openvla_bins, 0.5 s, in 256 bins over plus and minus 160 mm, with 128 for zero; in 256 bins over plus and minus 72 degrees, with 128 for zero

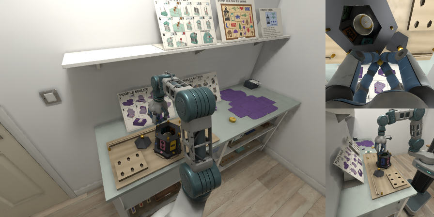R -34 73 820, -8 77 63, -94 -26 20, 10, tips 0 -14 157, 15 0 157, 0 15 158, -14 0 157. Base. Camera 753, 0 -81 -58

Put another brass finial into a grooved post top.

131 136 134 128 128 128 0 128 128 128 128 128 128 128 128 128 128 128 128 128 128 128
